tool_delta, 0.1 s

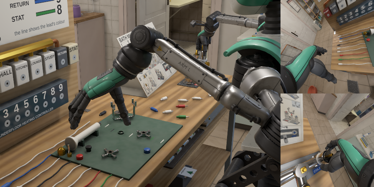R 324 524 1947, 0 100 0, -19 0 98, 57, tips 15 10 125, 24 82 125, 6 83 125, -10 40 61, -22 40 54. L -91 375 790, -1 100 0, 100 1 -1, 96, tips 15 12 123, 21 -106 124, 4 -106 125, -13 -107 122, -28 -104 102. Base. Camera 648, 0 36 93, 100 0 0

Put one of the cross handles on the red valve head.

R500500496500500500501t500500500i500501500m500500500r500500502l500500504 L500500500 B500500500
